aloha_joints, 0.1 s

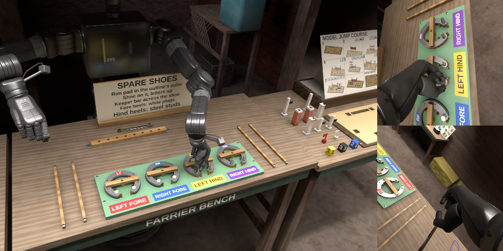R joints 90 66 -72 92 87 -71 6, 525 -358 300, 0 1 -100, 94 35 0, 10, tips 17 29 106, 17 65 108, 7 43 74, -10 40 66, -22 39 59. L joints 66 14 -61 52 51 -105 153, 579 167 57, 20 -32 -93, 49 -79 38, 6, tips 16 -36 124, 24 -57 125, 6 -57 125, -10 -40 63, -21 -39 57. Torso joints 379. Base. Camera 1366 -294 920, -72 37 -59, 41 91 7
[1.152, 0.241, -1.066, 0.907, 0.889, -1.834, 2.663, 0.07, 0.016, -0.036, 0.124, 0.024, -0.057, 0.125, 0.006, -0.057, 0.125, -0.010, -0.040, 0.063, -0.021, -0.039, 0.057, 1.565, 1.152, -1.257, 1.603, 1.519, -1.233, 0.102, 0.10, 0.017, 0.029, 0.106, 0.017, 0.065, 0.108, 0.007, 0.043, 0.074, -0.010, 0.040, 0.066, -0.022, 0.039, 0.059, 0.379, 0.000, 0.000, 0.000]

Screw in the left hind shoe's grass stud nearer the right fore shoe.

[1.161, 0.306, -1.148, 1.007, 0.878, -1.747, 2.209, 0.00, 0.016, -0.045, 0.121, 0.023, -0.052, 0.124, 0.006, -0.053, 0.123, -0.010, -0.040, 0.061, -0.021, -0.040, 0.055, 1.565, 1.152, -1.258, 1.604, 1.518, -1.232, 0.103, 0.10, 0.017, 0.029, 0.106, 0.017, 0.065, 0.108, 0.007, 0.043, 0.074, -0.010, 0.041, 0.066, -0.021, 0.039, 0.059, 0.380, 0.000, 0.000, 0.000]
